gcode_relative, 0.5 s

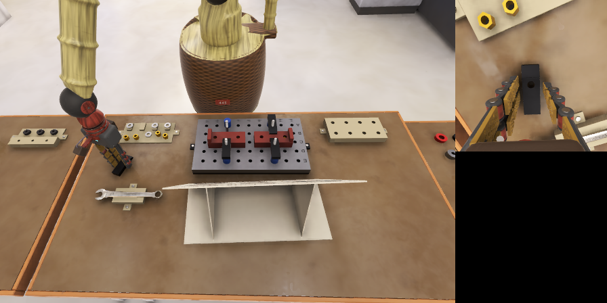R 502 -344 25, 0 -1 -100, 33 94 -1, 38. Base. Camera 958 61 709, -59 -4 -81, -2 100 -4

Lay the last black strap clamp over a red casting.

G91 G1 X-0.2 Y0.6 Z-0.3 A0.0 B0.0 C0.0 S21.4
